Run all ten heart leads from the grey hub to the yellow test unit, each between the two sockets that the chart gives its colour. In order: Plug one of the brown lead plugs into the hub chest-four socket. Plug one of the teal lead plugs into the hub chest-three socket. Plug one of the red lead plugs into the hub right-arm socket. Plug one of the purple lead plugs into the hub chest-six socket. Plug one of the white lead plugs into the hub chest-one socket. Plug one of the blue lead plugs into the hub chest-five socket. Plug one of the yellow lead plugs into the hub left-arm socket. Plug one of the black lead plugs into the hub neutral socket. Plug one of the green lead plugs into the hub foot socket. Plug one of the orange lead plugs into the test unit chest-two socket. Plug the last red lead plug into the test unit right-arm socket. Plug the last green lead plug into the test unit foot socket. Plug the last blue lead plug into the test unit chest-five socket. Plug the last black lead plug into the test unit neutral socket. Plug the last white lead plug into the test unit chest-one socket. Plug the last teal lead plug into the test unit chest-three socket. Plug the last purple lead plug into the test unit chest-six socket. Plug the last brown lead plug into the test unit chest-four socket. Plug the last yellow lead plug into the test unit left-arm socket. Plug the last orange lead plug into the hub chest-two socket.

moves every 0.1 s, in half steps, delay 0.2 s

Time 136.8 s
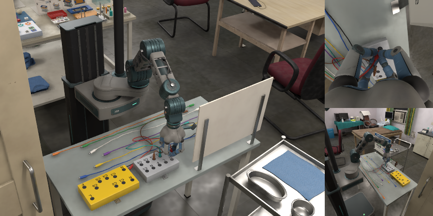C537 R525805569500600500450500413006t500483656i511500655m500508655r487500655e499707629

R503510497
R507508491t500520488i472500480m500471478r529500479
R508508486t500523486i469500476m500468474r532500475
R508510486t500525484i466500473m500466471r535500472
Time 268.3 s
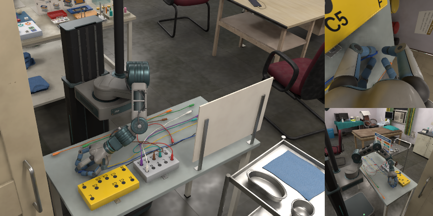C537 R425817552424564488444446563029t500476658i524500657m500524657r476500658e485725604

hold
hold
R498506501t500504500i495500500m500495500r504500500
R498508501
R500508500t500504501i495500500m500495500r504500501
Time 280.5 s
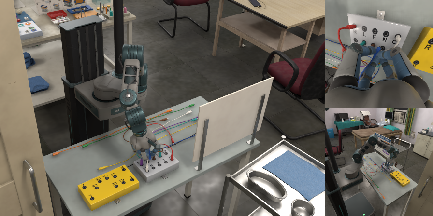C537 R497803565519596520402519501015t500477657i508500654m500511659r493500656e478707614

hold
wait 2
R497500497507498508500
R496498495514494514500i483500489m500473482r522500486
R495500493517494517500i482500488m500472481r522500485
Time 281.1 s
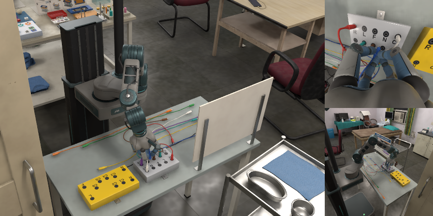C537 R497803565519596520402519501015t500477657i508500654m500511659r493500656e478707614

R493500494515494516500t500519490i480500486m500470479r524500483
R496500495511496511500t500521489i478500484m500468477r526500481
Ri477500484m500467476r527500480
hold
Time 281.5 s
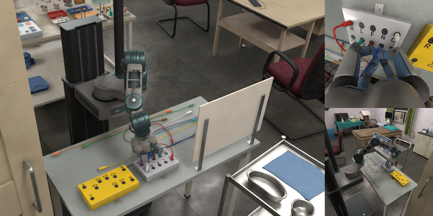C537 R496803564508595531400509499015t500477657i508500654m500511659r493500656e481710608

Ri478500484m500468477
Rt500516493i485500490m500475484r520500487
Rt500515493i486500491m500476485r518500488
hold
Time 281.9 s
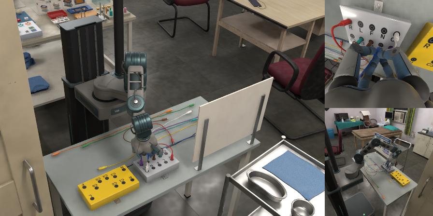C537 R496803564506594533400507498015t500477657i508500654m500511659r493500656e481711606

hold
hold
R498506501t500520490i479500486m500469478r525500482
R498512501t500521489i477500484m500467476r527500480
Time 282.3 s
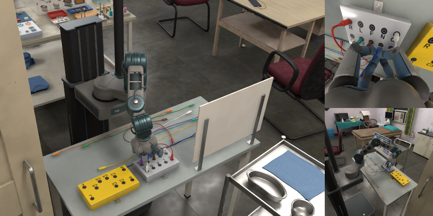C537 R496803564506594533400507498015t500477657i508500654m500511659r493500656e482711606

R498514501
R499514498t500521489
R500514494t500524487i474500480m500464472r531500476
R500514489t500527485i470500477m500460468r534500473
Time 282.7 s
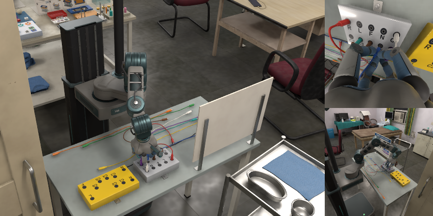C537 R495804564506594533400507498015t500477657i508500654m500511659r493500656e482712606

R500518489t500529483i468500473m500457464r537500468
R500522494501500502500
R500526496
R501530497
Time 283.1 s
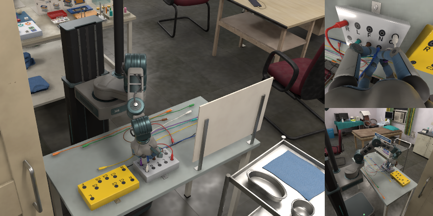C537 R495806563506594533400507498014t500477657i507500654m500510659r493500656e482713605

hold
R500520500
hold
hold
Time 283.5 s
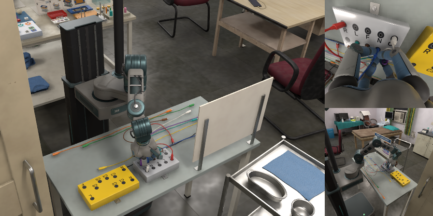C537 R495808562506595532400507498013t500478656i506500654m500510658r493500656e482713604

hold
hold
hold
hold
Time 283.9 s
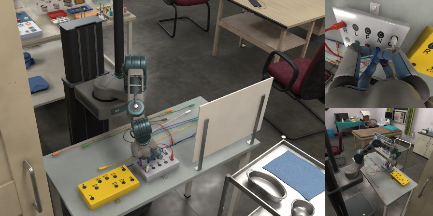C537 R495808562507595532400507498013t500478656i506500654m500510658r493500656e482713604

hold
hold
hold
hold
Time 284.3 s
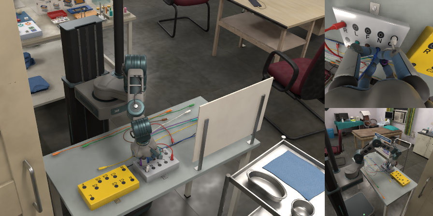C537 R495808562507595532400507498013t500478656i506500654m500510658r493500656e482714604

hold
hold
hold
hold
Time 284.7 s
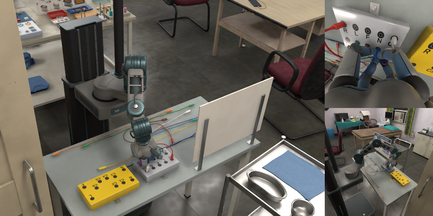C537 R495808562507595532400507498013t500478656i506500654m500510658r493500656e482714604

hold
hold
hold
hold
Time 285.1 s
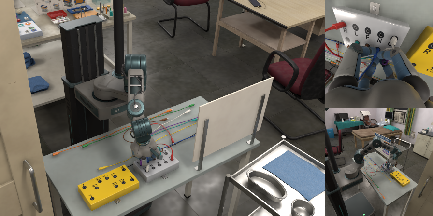C537 R495808562507594532400508498013t500478656i506500654m500510658r493500656e482714604

hold
R504510500t500528484i470500474m500459465r536500469
R509502501t500521490i480500485m500470477r525500481
R511498500t500510497i499500498m500493492r503500495
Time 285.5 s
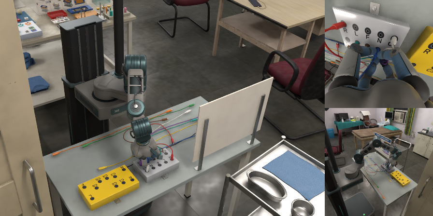C537 R495808562507594532400507498013t500478656i506500654m500510658r493500656e482714604

R513494501t500500501i515500503m500511498r485500501
R511484500498498501500t500492500i526500504m500521499r475500502
R507470502491498499500t500490500i529500504m500521500r473500502
R503458503480498497500t500492500i524500502m500518500r482500501
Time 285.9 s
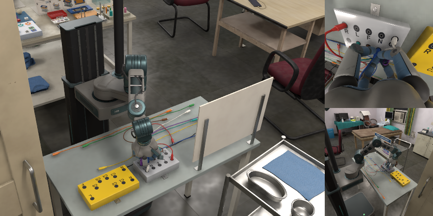C537 R496807563506594533400507499018t500477658i509500653m500514657r490500655e482713604

R501446504466500496500t500498500i516500501m500505500r495500500
R500436504453502495500t500501500i508500500m500499500r502500500
R498430507444502494500i495500500m500496501r504500500
R498428507444502494500i491500500
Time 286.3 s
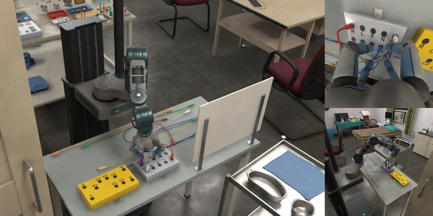C537 R498799562508598519400508498047t500468658i538500658m500535657r465500657e483706615

R494432507449504496500t500505500i495500500m500496500r505500500
R471452507457508506500i488500500m500495500
R443472509466510517500t500505500i495500500m500495500r505500500
R422492509470514527500t500503500i495500500m500495500r504500500
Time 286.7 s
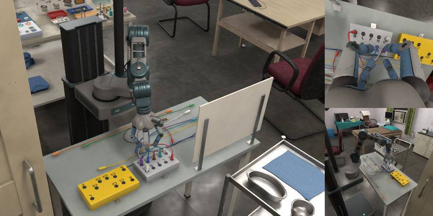C537 R497785563512597480401511496041t500470658i534500658m500530658r470500657e483695642

R412508510469520531500t500502499i497500499m500497499r502500499
R410520511471522537500t500507497i489500496m500490496r510500496
R413528512476522544500t500502499i496500499m500497499r503500499
R417538508484524547500t500505498i492500497m500492497r508500497
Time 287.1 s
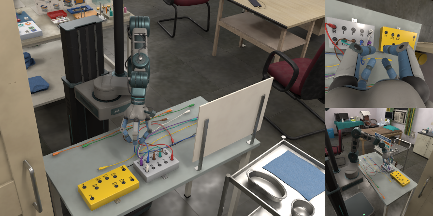C537 R482782564494590457400496505030t500475657i528500658m500525657r475500657e483692657

R423550506491526549500t500507497i489500495m500489495r511500495e534532444
R429566506497528548500t500497502i503500502m500504502r496500502e547554416
R440580506500526545500t500494503m500508504r492500504e555568393
R461578504502520533500i508500504e548566409
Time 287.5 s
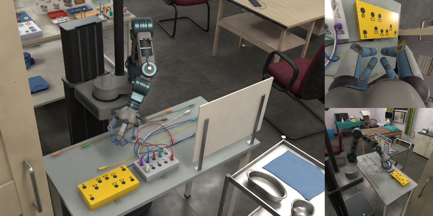C537 R463788566460577450408467523015t500482655i518500654m500516654r484500654e487695654

R481566501501512519500e535556431
R492540501501506508500e519536461
R498520501
hold
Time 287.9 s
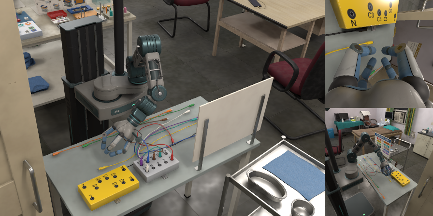C537 R454803567437565458423447535028t500476657i524500657m500523657r476500657e495707636

R500502500
hold
hold
hold
R491510488
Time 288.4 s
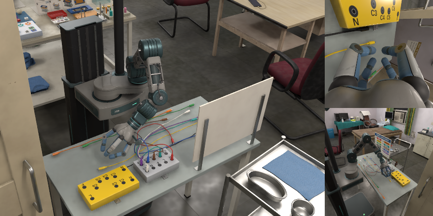C537 R453805567436564459424446535028t500476657i524500657m500524658r476500657e496709634

R482520475501502502500
R474534465
R473542463498502501500
R481542473
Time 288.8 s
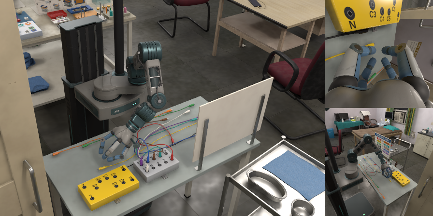C537 R451808564435564460424445535028t500476657i524500657m500524658r476500657e496711631

R491536487
R499528496
R499520498
R499512498
